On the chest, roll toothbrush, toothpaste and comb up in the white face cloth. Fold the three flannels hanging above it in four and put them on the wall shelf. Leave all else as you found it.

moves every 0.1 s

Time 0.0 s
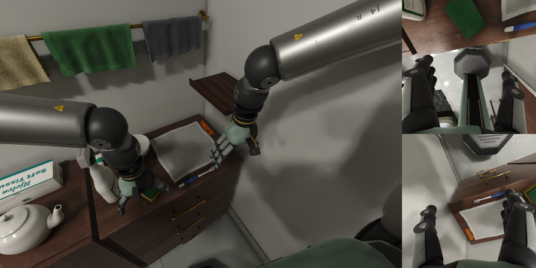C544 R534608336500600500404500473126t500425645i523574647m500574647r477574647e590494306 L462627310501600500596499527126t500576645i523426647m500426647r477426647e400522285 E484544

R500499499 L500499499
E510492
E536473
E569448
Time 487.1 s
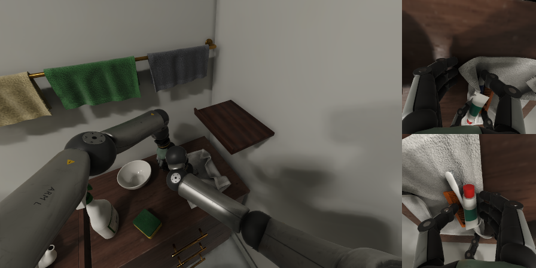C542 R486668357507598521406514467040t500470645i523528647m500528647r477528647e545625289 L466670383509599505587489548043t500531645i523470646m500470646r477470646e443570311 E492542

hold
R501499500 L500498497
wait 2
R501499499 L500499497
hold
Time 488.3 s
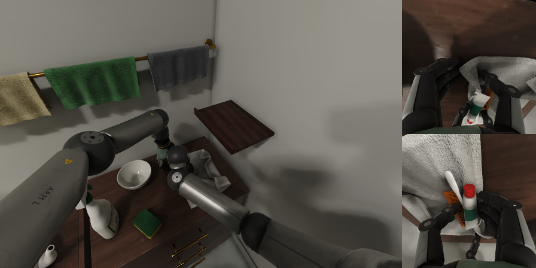C542 R486669357504598520406511467035t500473645i523526647m500525647r477525647e544626288 L466670383509599506587489548039t500529645i523473646m500473646r477472646e442569311 E492542

R500500498499500504500t500506500i500495500m500494500r500495500 Lt500495500i500504500m500504500r500505500
Rt500506500i500495500m500494500r500495500 Lt500495500i500504500m500504500r500504500
Rt500506500i500495500m500494500r500495500 Lt500495500i500504500m500504500r500504500
Rt500501500i500495500m500494500r500495500 L501498498t500495500i500504500m500504500r500504500
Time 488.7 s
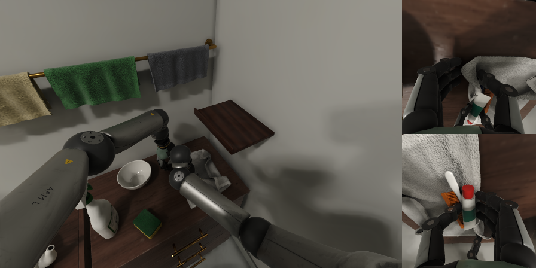C542 R486669357501598519406507467023t500479645i523520647m500520647r477520647e544627286 L466670383509599506587489548029t500524645i523477646m500478646r477477646e442569311 E492542

Ri500495500m500499499r500494500 L502497498t500495500i500504500m500504500r500504500
Ri500495500r500499500 L501496498t500495500i500504500m500504500r500504500
Ri500495500 L501496498t500495500i500504500m500504500r500504500
Rt500503499i500499500m500499500r500498499 L501497498t500495500i500504500m500504500r500504500
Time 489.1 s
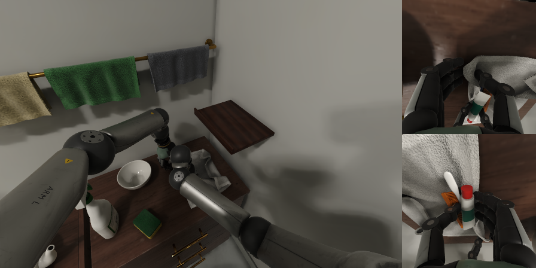C542 R486669357501598519406507467024t500477646i523516647m500519647r477519647e544627286 L466669383509599506587489548019t500519645i523482646m500482646r477482646e442569312 E492542

Rt500506498i500498499m500497500r500496499 L501497498t500495500i500504500m500504500r500504500
Rt500509497i500497498m500495499r500494498 L501497498t500495500i500504500m500504500r500504500
Rt500510497i500496498 L501497498t500495500i500504500m500504500r500504500
L501497498t500495500i500504500m500504500r500504500
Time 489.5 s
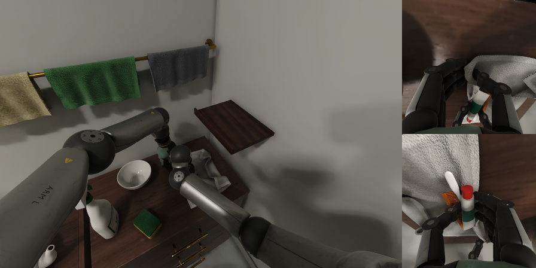C542 R486669357501598519406507467021t500479645i523515646m500517647r477517647e544627286 L467669383509599505587489548009t500513645i523487646m500487646r477486646e443568312 E492542

R501499499 L501497498t500495500i500504500m500505500r500504500
L501497498t500495500i500504500m500505500r500505500
Lt500495500i500505500m500505500r500505500
Lt500495500i500505500m500506500r500505500
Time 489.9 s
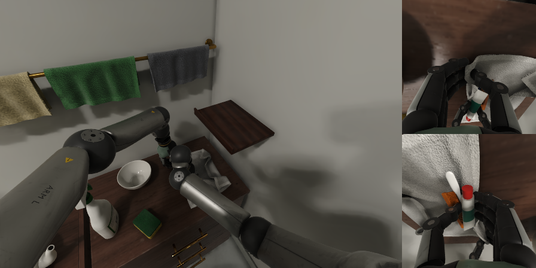C542 R486669357501598519406507467020t500480645i523515646m500517647r477517647e544627286 L467668384509599506587489548002t500510646i523491647m500490647r477492647e443568312 E492542

Lt500494499i500505500m500507499r500505500
Lt500498499i500505500m500503499r500505500
Li500505500r500505500
Lt500495498i500501500m500505498r500501500
